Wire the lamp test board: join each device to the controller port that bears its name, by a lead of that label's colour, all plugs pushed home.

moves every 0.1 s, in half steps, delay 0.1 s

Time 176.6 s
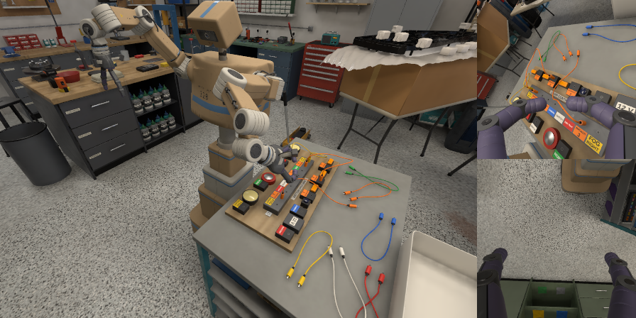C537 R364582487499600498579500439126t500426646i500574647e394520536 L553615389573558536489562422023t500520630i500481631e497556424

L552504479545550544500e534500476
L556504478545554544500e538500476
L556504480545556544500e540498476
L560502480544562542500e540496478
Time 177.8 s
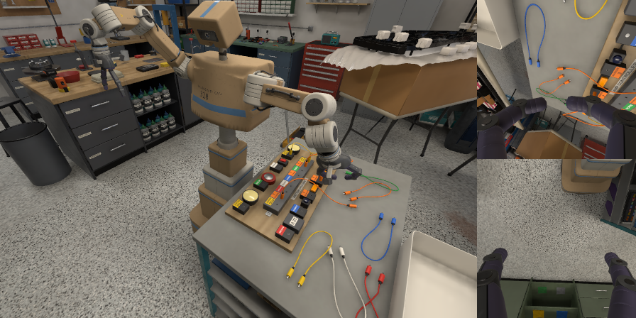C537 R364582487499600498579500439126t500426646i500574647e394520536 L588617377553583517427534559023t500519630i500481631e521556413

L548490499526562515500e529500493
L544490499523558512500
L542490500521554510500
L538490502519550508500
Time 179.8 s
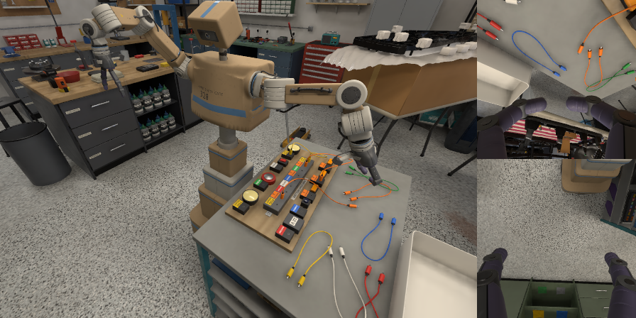C537 R364582487499600498579500439126t500426646i500574647e394520536 L606614376548587504492500600023t500520630i500481631e532557410

hold
B496500500
B484500500
B468500499
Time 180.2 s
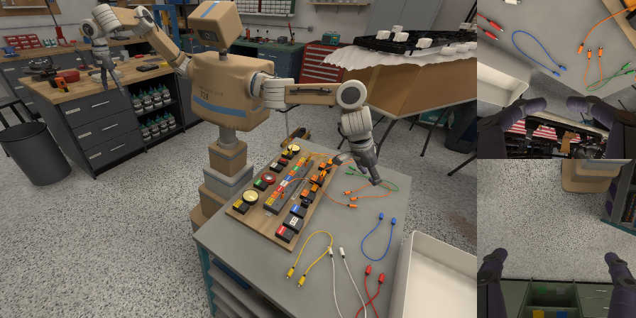C537 R365582487499600499579500439126t500426646i500574647e394520536 L606614376549587504492500600023t500520630i500481631e533557410

B454499499
B447499498
B447499499
B456500499
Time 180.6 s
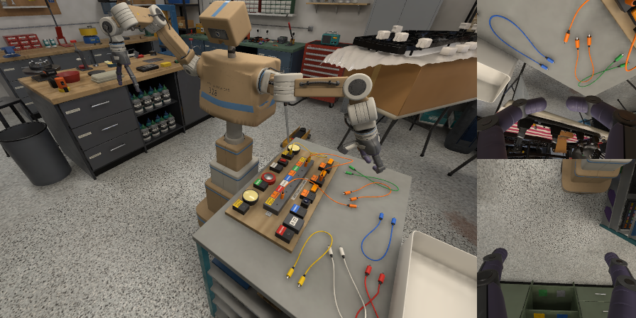C537 R379581507498600498579500438126t500426646i500574647e408519555 L620614395548588503492500600023t500520630i500481631e545557428

B469500499
B485500499
L496498500
hold
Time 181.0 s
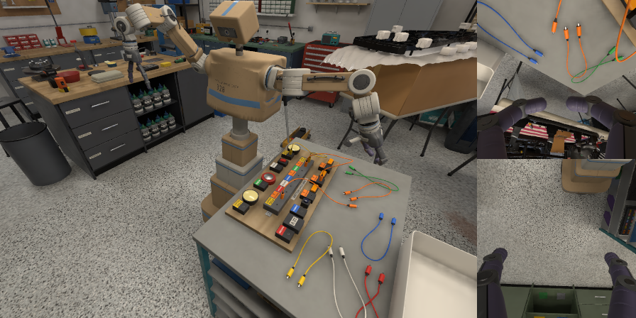C537 R383582512498600498579500438126t500426646i500574647e413520560 L624614400548588503493500600023t500520630i500481631e550557434

hold
hold
hold
hold
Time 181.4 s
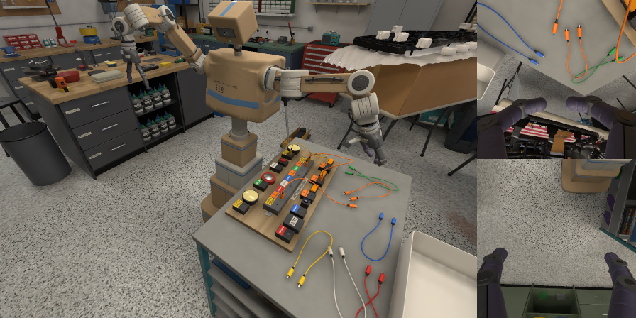C537 R383582512498600498579500438126t500426646i500574647e413520561 L624614400548587504493500600023t500520630i500481631e550557434

L498496502
hold
hold
hold
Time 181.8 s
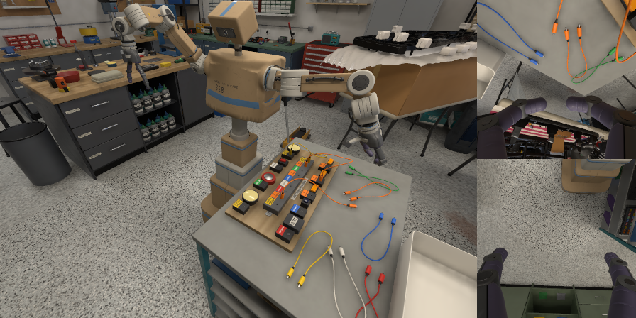C537 R382582512499600498579500438126t500426646i500574647e413520560 L623614400548587504493500600023t500520630i500481631e550557434

B495500500
B483499500
B468499500
B458499500
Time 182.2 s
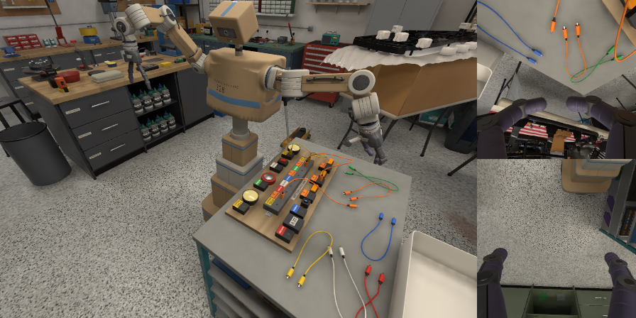C537 R385582516499600499579500438126t500426646i500574647e416520567 L627614404549587504493500600023t500519630i500481631e554557439

B457499500
B468499500
B484499500
hold
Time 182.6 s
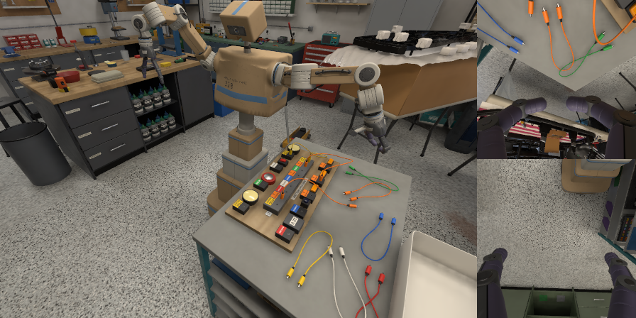C537 R395581529498600498579500438126t500426646i500574647e424520576 L636614417548588503493500600023t500520630i500481631e561557449

hold
hold
hold
hold
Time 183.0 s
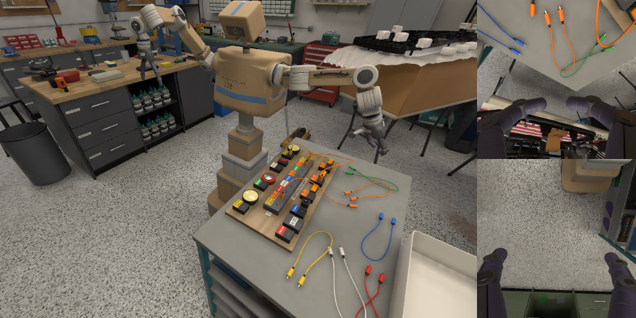C537 R394582527499600499579500438126t500426646i500574647e424520576 L635614415549587504493500600023t500520630i500481631e561557450

hold
hold
hold
hold
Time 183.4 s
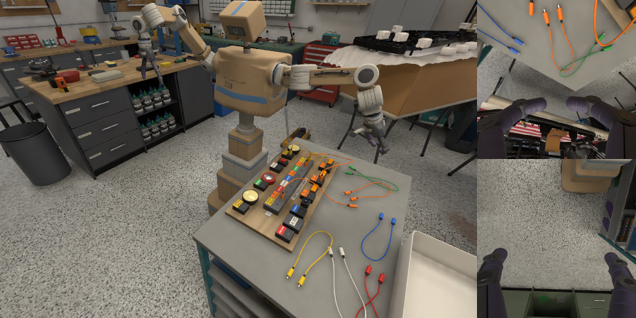C537 R394582528499600498579500438126t500426646i500574647e424520576 L635614416548587504493500600023t500520630i500481631e561557450

hold
L494522499500504498500
L487548489500506498500
L482570480500510496500
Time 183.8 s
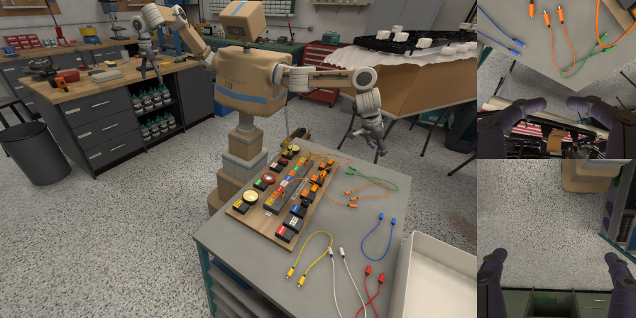C537 R394582528498600498579500438126t500426646i500574647e424520576 L634618415549587503495500600023t500519630i500481631e561558450

L479584474497514494500
L475592472497518494500
L475594472499518494500
L475594474499518492500
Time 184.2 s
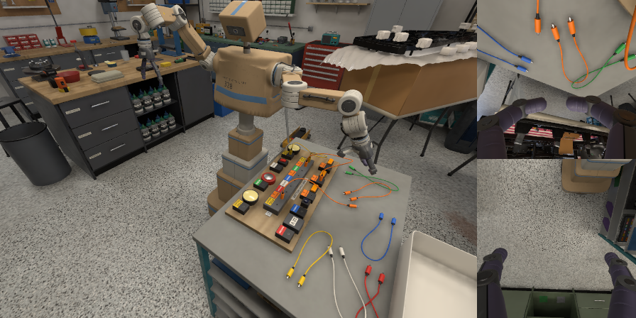C537 R394582527499600498579500438126t500426646i500574647e424520576 L630636409552585497505500600023t500519630i500481631e555571448

L477596476497518492500e477570508
L479596476497516494500
L482590478500514496500
L486572485
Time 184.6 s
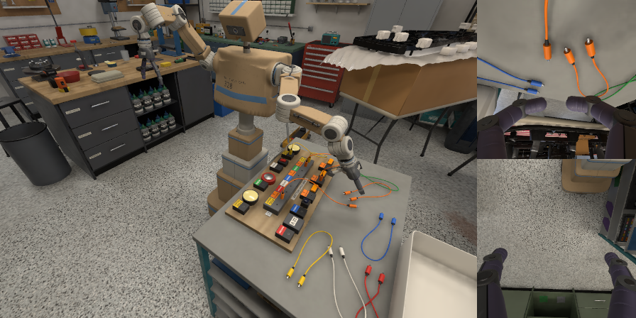C537 R394582528499600498579500438126t500426646i500574647e424520577 L625659402556582491517500599023t500519630i500481631e552589450

L489552491
L496526496
hold
L500496504
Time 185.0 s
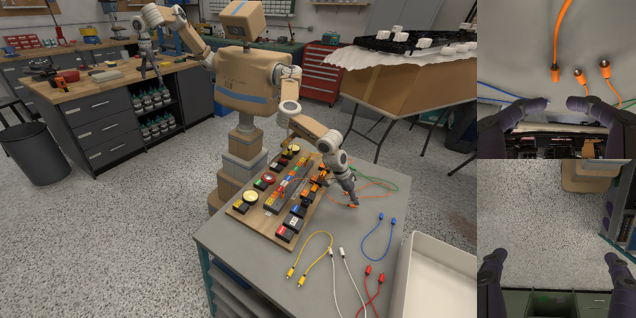C537 R394582528499600498579500438126t500426646i500574647e424520577 L624666400556582490518500598023t500519630i500481631e553593450

hold
L500498504
L500516502498502498500
L502536502
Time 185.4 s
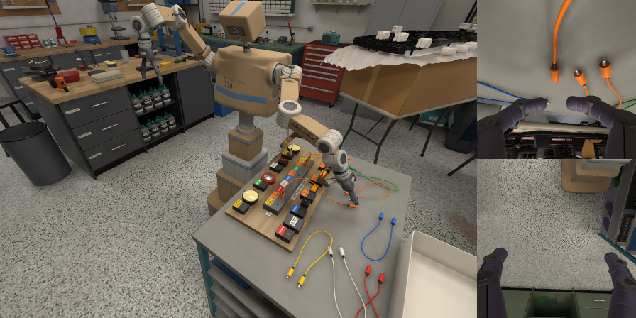C537 R394582528499600498579500438126t500426646i500574647e424520577 L624667401556582490518500598023t500519630i500481631e553593451

L500546502
L502542502
L500536502500502500500
L500526502
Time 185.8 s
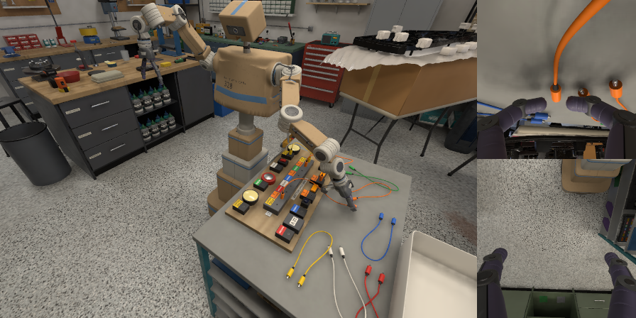C537 R394582528499600498579500438126t500426646i500574647e424520577 L625676400557582489519500598023t500519630i500481631e556599452

L498514504
hold
hold
hold
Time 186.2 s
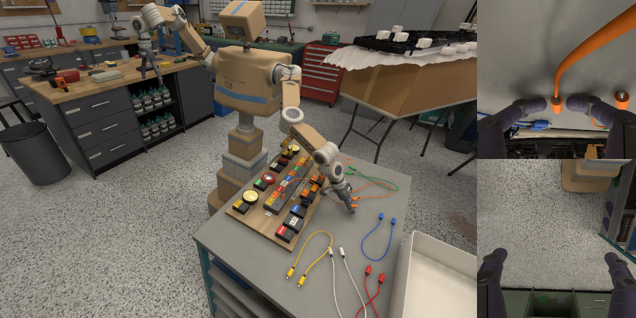C537 R394582528499600498579500438126t500426646i500574647e424520577 L624679400557582488520500598022t500519630i500481630e557601452

hold
Lt500496500i500505500
hold
hold
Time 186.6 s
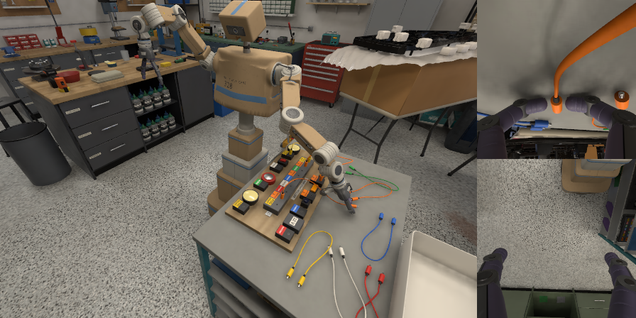C537 R394582528499600498579500438126t500426646i500574647e424520577 L624679400557582488520500598018t500517630i500483630e558601452

Lt500497501i500504501
Li500504501
L500498502t500497501i500504501
Lt500498498i500505497
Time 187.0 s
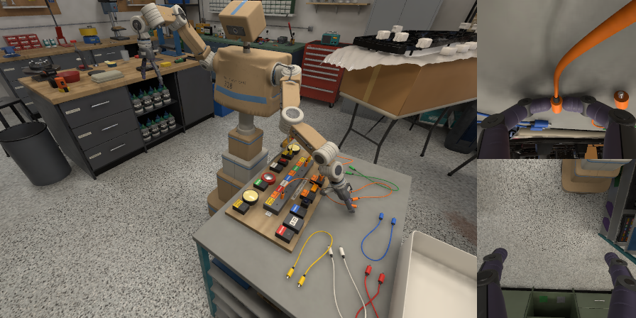C537 R394582528499600498579500438126t500426646i500574647e424520577 L624679400557582488520500598011t500514630i500487631e557601452

Lt500491493i500517489
Lt500484488i500526479
Lt500483487i500527478
L498484504t500481487i500528478
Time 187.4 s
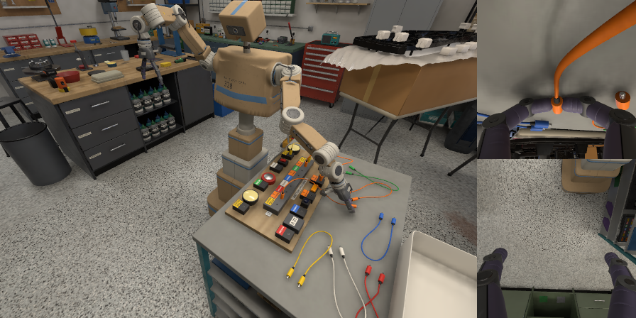C537 R394582528499600498579500438126t500426646i500574647e424520577 L625679400557582488520500598009t500513628i500488629e558601452

L498464504i500529478
L498448504t500483489i500527480e479470494
L498442504t500486491i500523484
L498452504t500489493i500519488
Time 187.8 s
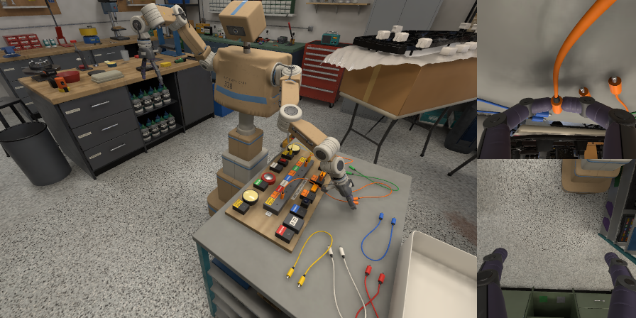C537 R394582528499600498579500438126t500426646i500574647e424520577 L624673400556582488520500598008t500513629i500488630e555598451

L500474504t500492495i500515491
hold
hold
hold
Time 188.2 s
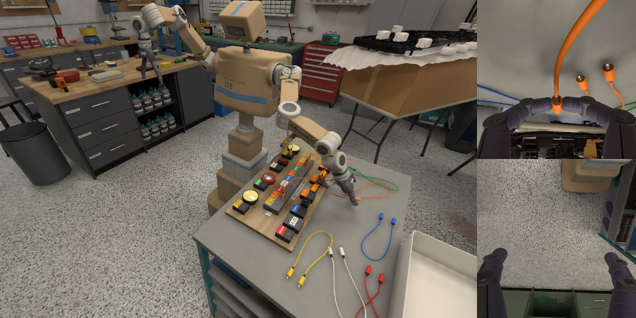C537 R394582528499600498579500438126t500426646i500574647e424520576 L624668400556582488520500598008t500513629i500489630e553595451

L492468505486492505500
L484442506471482511500
L479424506460476518500
L479424508458474522500
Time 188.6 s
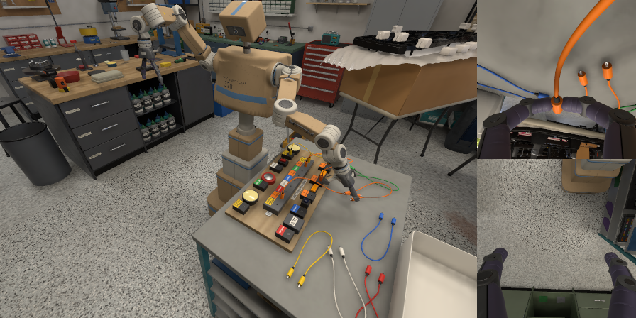C537 R394582528499600498579500438126t500426646i500574647e424520576 L622661400553583482512514598008t500513629i500489630e549592451

L479424508456472525500e468430503
L479432506458472526500e476432504
L477436506459470530500
L473440507459472532500
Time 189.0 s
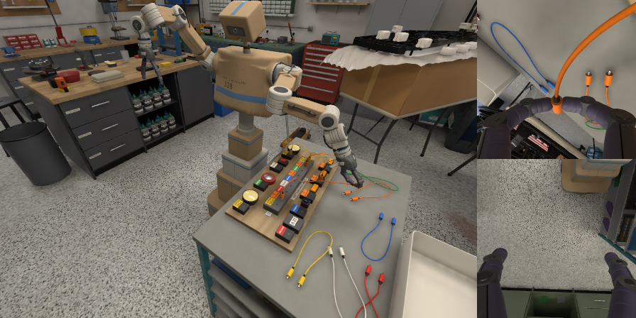C537 R394582528498600498579500438126t500426646i500574647e424520576 L618647401543583466488543589008t500513629i500489630e542579452

L469444509461472534500
L463448510463472536500
L459456508465472536500
L455464509466474538500
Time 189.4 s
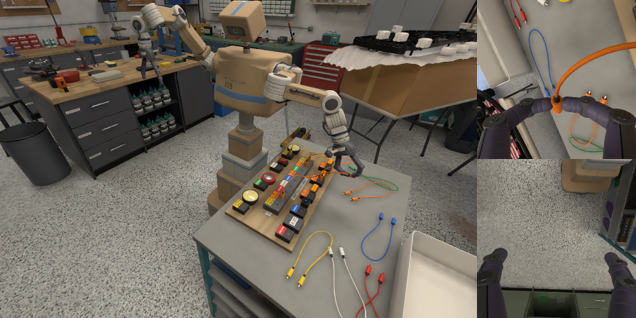C537 R394582528499600498579500438126t500426646i500574647e424520576 L610636402531581450458559569008t500513629i500489630e540566454

L449474509468476541500e491456515
L443482510468474543500e495458515
L443494510472476545500e495472511
L441502510473478547500e499484506
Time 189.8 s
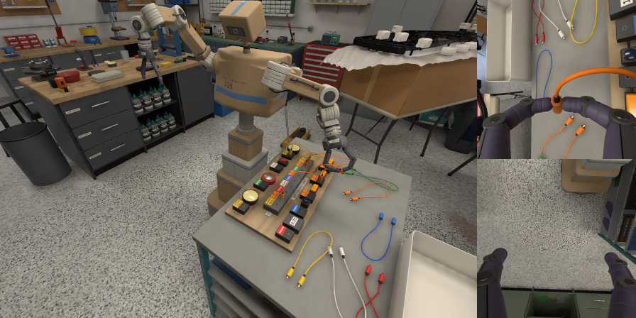C537 R394582528499600498579500438126t500426646i500574647e424520576 L599632403519575437430556545008t500513629i500489630e538557457

L443516510475478547500e506496499
L445530510477478549500e513510491
L455544509479480550500
L463558508479484552500t500489494i500517490
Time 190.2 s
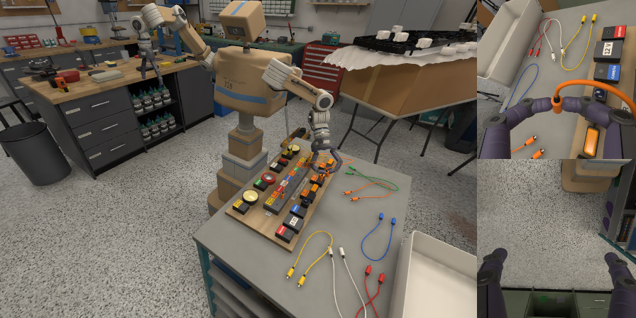C537 R394582528499600498579500438126t500426646i500574647e424520576 L587636404505567426409534524008t500513629i500489630e539555457

L471574507481484552500
L483580506485486546500t500487493i500520487
L490570505491492529500t500485491i500523484e562568476
Re501504492 L496556504495498513500t500484489i500526481e535548488
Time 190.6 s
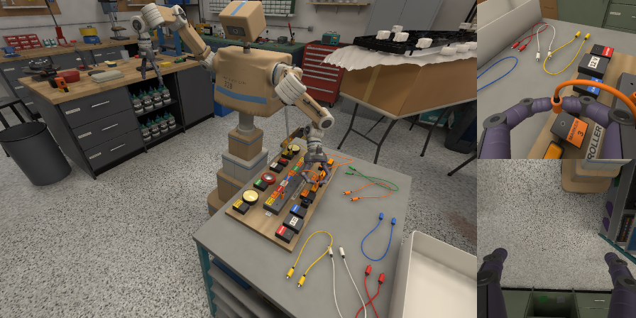C537 R394582528499600498579500438126t500426646i500574647e424520576 L581652404493557418401503510008t500513629i500488630e551567450

L496530504i500525482
Lt500487492i500521486
L499498506t500488492i500520487
Lt500490495i500516491
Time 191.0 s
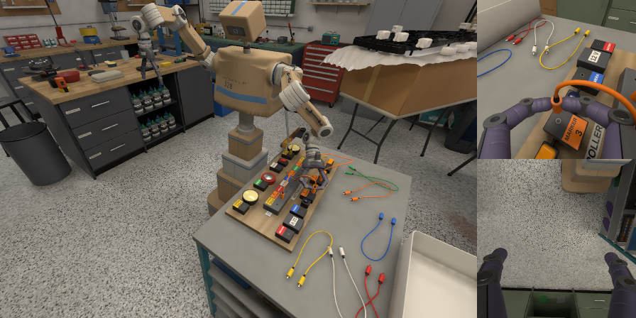C537 R394582528499600498579500438126t500426646i500574647e424520576 L580658404492556418401501510008t500513630i500488631e556573448

hold
L502496504
Lt500490494i500517490
L501498506
L501502510
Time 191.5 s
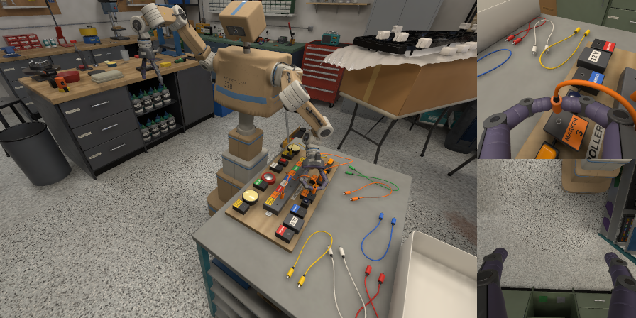C537 R394582528499600498579500438126t500426646i500574647e424520576 L580658404492556418401501510008t500513630i500488631e556573448

L501504512
L503506512
L503506512502500500500
L501506512
